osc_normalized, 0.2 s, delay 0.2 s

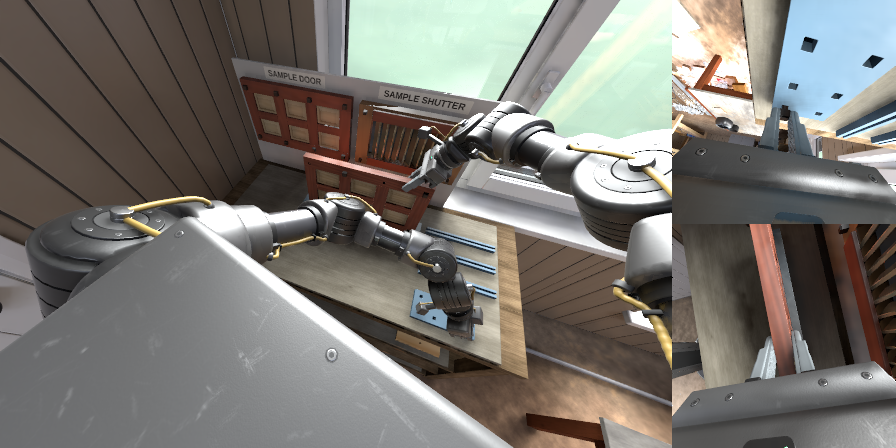R 629 137 238, -11 49 -87, 97 23 0, 22. L 417 -187 48, 13 -56 -82, 98 22 1, 13. Base. Head 34 54. Camera 108 41 708, 48 33 -81, 56 -83 0

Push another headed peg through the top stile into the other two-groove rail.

[0.000, 0.000, 0.000, 0.000, 0.000, 0.000, 1.00, 0.008, 0.023, 0.158, -0.010, -0.012, 0.000, 1.00, 0.000, 0.000, 0.000, 0.000, 0.000]
